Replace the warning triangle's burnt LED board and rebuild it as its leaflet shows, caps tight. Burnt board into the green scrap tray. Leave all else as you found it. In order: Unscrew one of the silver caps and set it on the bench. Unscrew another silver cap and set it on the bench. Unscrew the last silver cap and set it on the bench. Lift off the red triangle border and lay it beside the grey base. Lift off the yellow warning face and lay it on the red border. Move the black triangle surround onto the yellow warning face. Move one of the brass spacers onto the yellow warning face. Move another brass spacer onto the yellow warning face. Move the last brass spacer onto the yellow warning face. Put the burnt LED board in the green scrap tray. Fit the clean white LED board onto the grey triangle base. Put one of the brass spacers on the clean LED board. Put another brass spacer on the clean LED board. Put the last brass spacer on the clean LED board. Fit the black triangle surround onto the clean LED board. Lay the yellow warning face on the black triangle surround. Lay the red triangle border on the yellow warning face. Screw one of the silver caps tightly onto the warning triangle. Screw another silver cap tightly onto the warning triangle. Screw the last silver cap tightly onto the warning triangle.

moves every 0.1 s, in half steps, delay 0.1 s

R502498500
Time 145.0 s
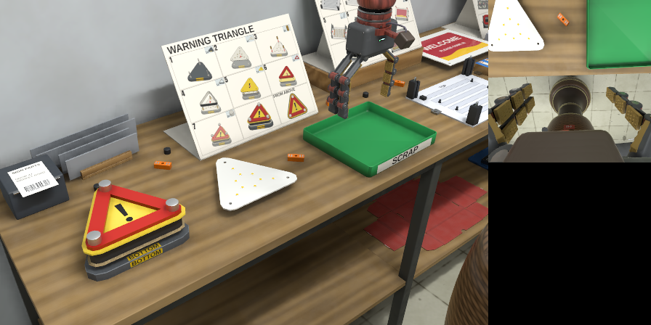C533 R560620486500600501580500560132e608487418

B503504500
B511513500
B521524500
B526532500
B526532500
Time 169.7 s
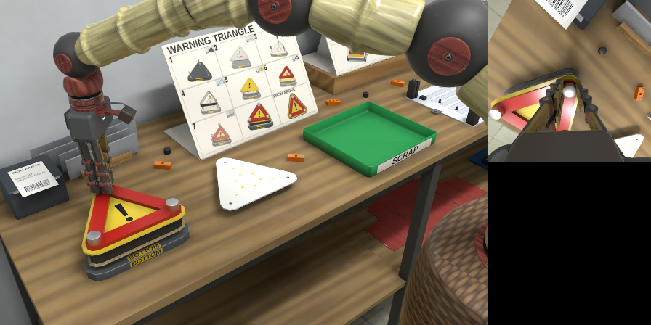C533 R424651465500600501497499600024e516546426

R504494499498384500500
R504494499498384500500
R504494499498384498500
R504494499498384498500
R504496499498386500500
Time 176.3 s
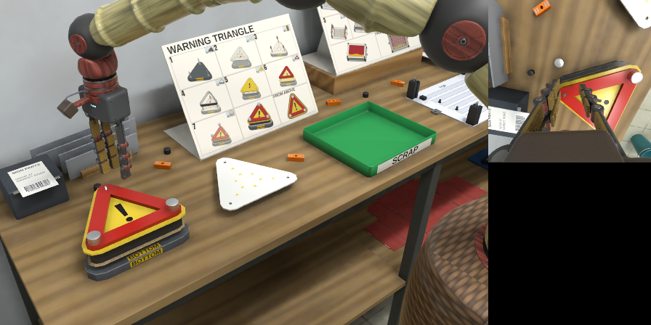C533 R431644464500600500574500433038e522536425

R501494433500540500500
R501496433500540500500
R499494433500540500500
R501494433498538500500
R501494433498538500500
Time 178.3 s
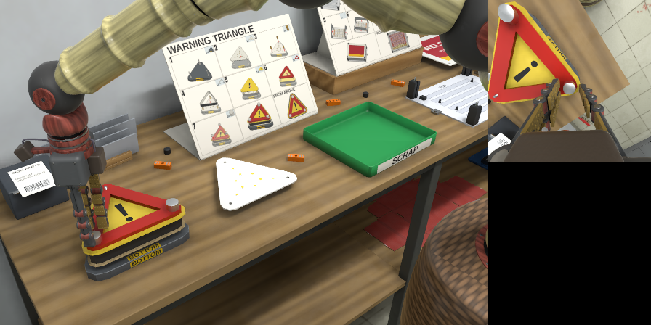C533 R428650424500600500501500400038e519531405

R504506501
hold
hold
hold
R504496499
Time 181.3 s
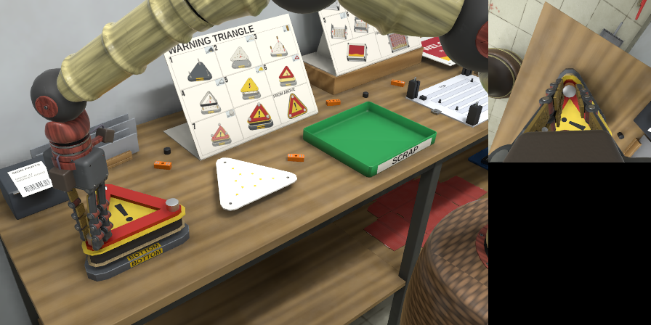C533 R428651424500600500402500520024e519532405

R504496499500384500500
R502496500500384500500
R502496500500386500510
R502496500500386500509
R502496500500400500500
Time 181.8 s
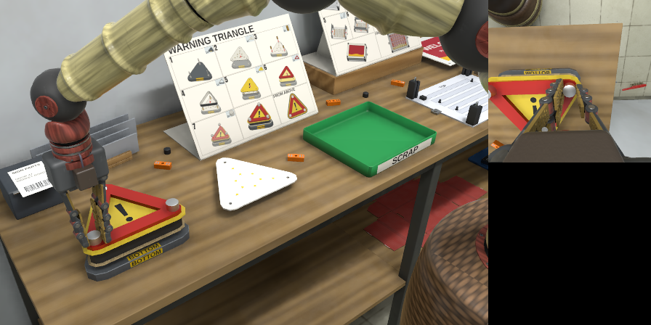C533 R428651424500600500434500425024e519532405

R502496500500476500500
R502496500500560500500
R502496500500608500500
R502496500500618500500
R504496499502618500500
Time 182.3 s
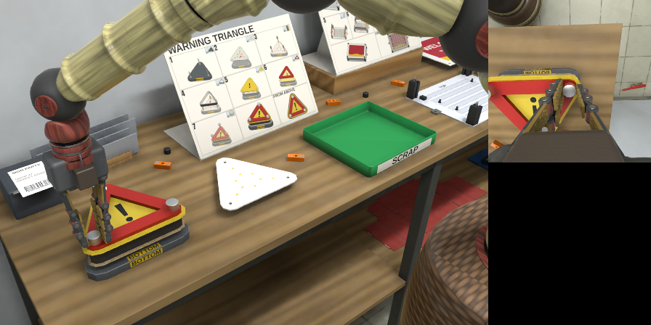C533 R428651424500600500409500459031e519532405

R504496499502616500500
R504494499502616500500
R504496499500616500500
R504496499500616500500
R504496501500616500500
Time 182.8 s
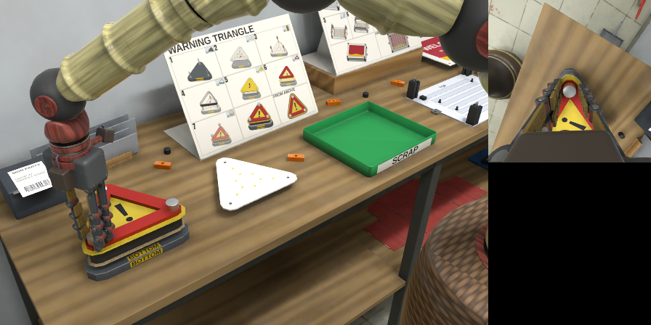C533 R428651423500600500413500550033e519532405

R502496500502616500500
R502496500502616500500
R504496499500614500500
R504496499500614500500
R504496499500616500500
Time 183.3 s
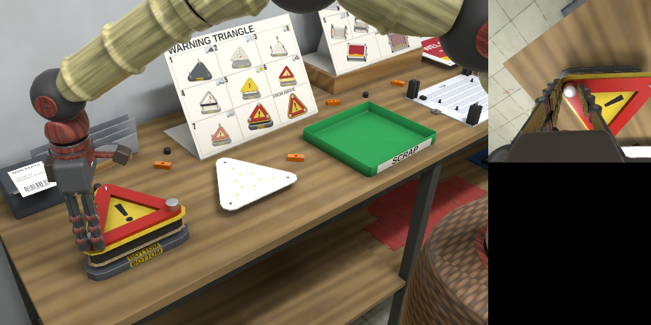C533 R428651424500600500500500600033e519532405

R502496500502616500500
R504496499502616500500
R504496499500616500500
R504494499500616502500
R502494502500616500500
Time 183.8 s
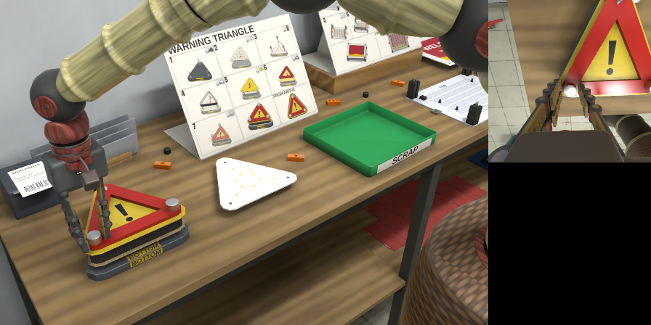C533 R428651424500600500591500540033e519532405

R504496499500614500500
R502496500500614500500
R504496497502616500500
R504496499502616500500
R504496499500616500500
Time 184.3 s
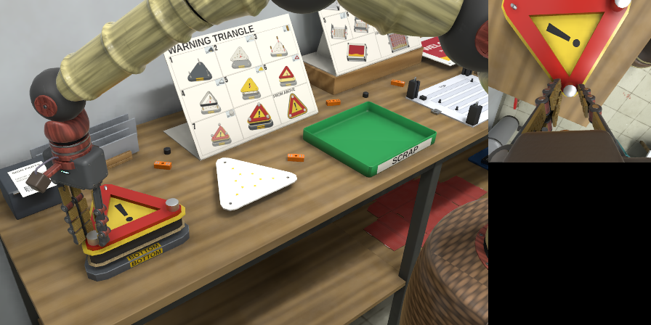C533 R428651424501600500581500441033e519532405

R502496500500616502484
R502496500502616502500
R504496499502608500500
R504496499500568500500
R502496500500526500500
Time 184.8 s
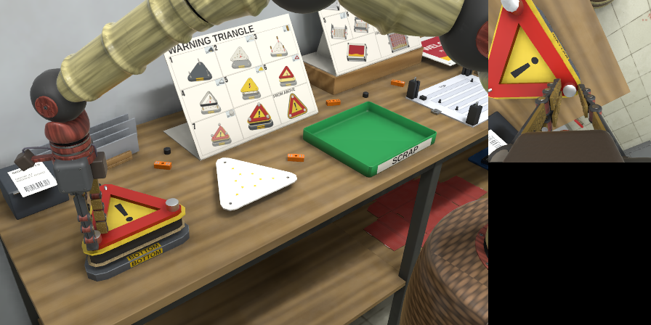C533 R428651424500600500503500400031e519532405

Re488506502
hold
hold
hold
hold
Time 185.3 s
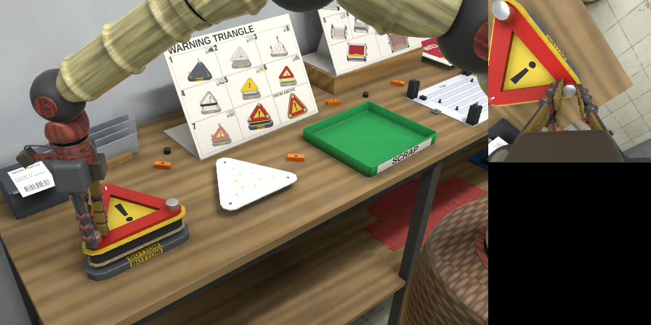C533 R428652424500600500501500400024e519532405

R504494499498454500504
R504494499498408500500
R504494499498386500500
R502494500498384500500
R502494500498384500500
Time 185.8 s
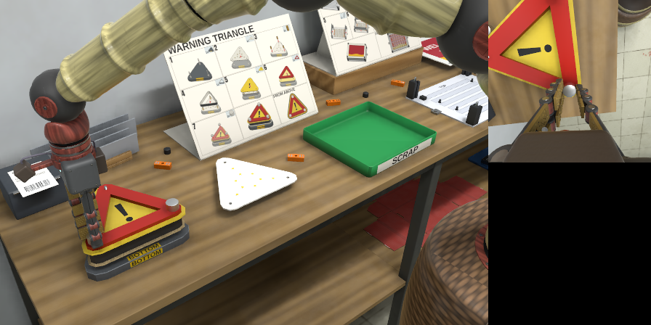C533 R428652424500600501568500426024e519531405

R502494500498384500500
R502494500498384500500
R502494500498384500500
R502494500498384500500
R502494500498384500500
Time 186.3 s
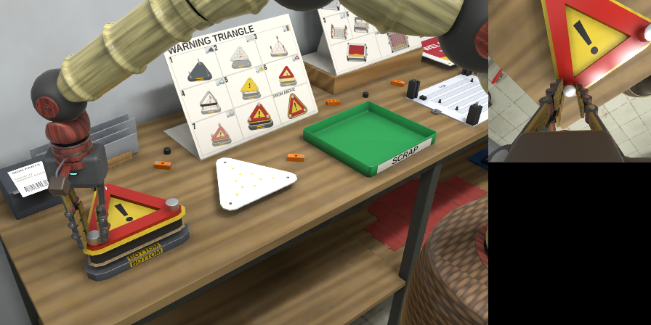C533 R428651424500600501599500512024e519531405

R502494500498384500500
R502494500500386500500
R502494500500386500500
R502494500500384500500
R502494500500384500500
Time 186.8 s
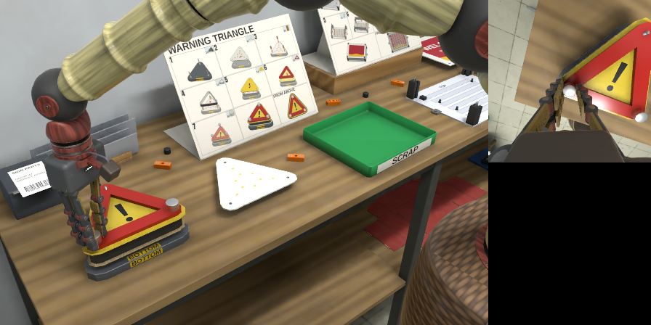C533 R428651424500600500540500592024e519531405

R502494500500384500500
R502494500500384500500
R502494500500384500500
R502494500500384500500
R502494500498384500500
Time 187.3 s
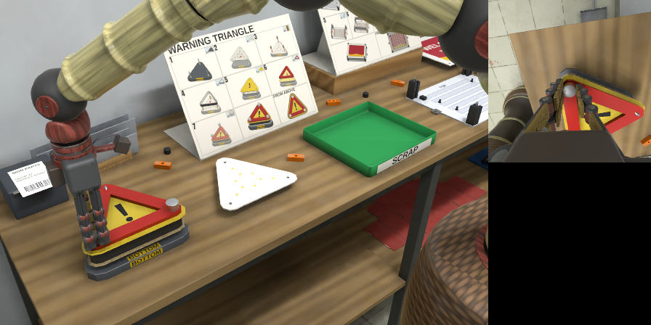C533 R428651424500600500432500574024e519531405

R502494500498384500500
R504494499500384500500
R504494499500384500500
R504494499500384500500
R504494499500384500500
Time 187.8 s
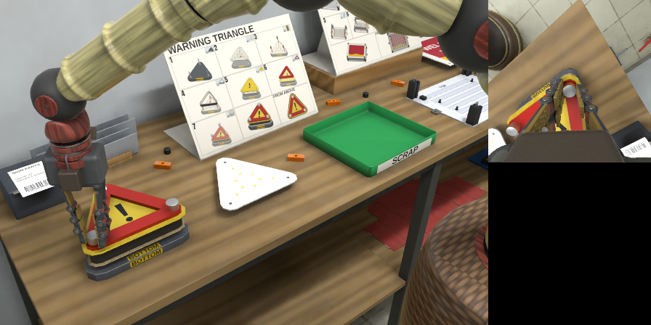C533 R428651424500600500402500478024e519531405

R504494499498384500510
R504494499498386500509
R504494499500400500500
R504494499500476502500
R504494499500562502500
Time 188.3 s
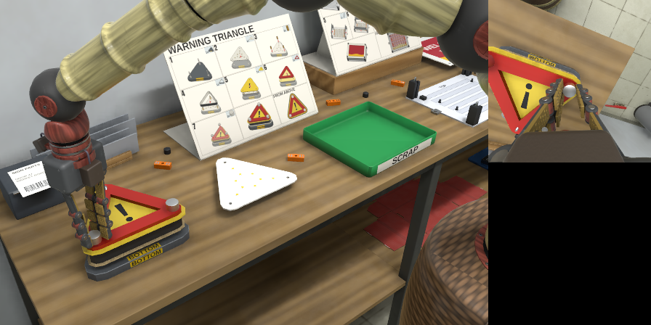C533 R428651423500600500447500415027e519531405

R504496501500608500500
R502498500500616500500
R502498500500616500500
R502496500500616500500
R504496499500616500500
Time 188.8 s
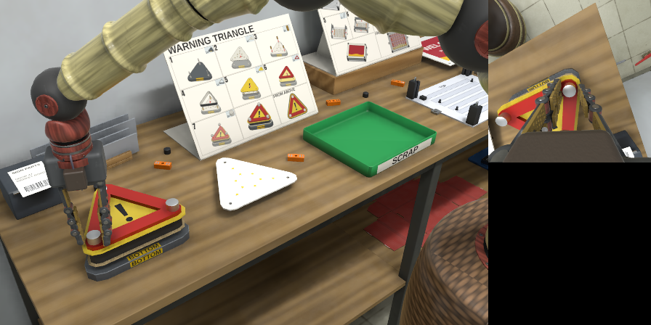C533 R428651424500600500400500500033e519531405

R504496499502616500500
R504496499502616500500
R502496500500614500500
R502496500500614500500
R504496499500616500500
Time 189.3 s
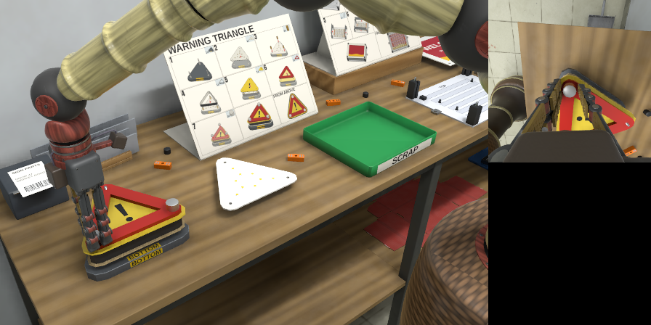C533 R428651424500600500441500581033e519531405

R504496499500616500500
R504496499500616500500
R504496499500616500500
R504496499500616500500
R502496500500616500500
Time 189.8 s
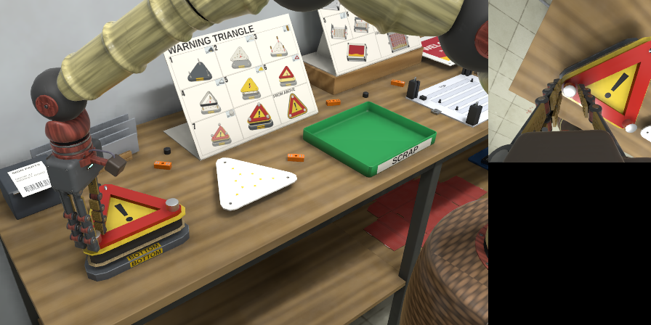C533 R428651424500600500550500587033e519531405

R502496500500616500500
R504496499502614500500
R504496499502614500500
R504494499500616500500
R502494500500616500500
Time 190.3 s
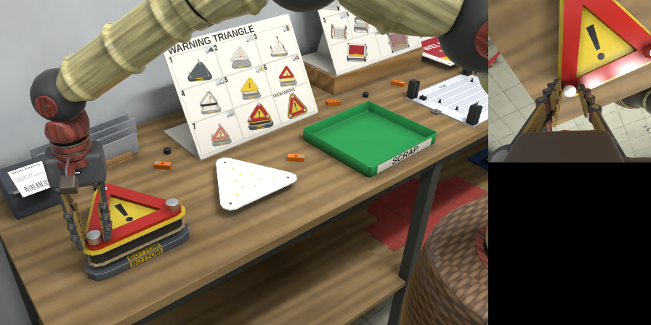C533 R428651424500600500599500511033e519532405

R502496502500616500500
R504498499500616500500
R504496499500616500500
R504494499502614500484
R502494500502614500500
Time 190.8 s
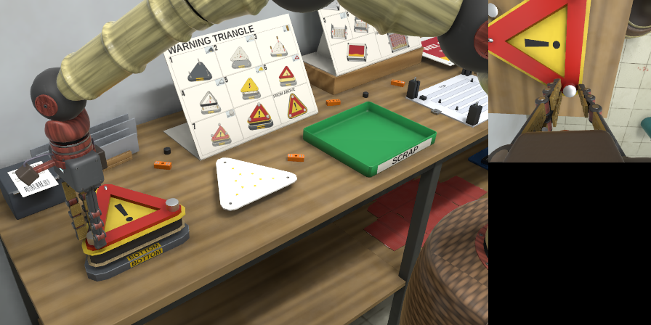C533 R428651424500600500550500413033e519532405

R502496498502608502500
R504496499500570502500
R504496499
R504496499500504500500
hold
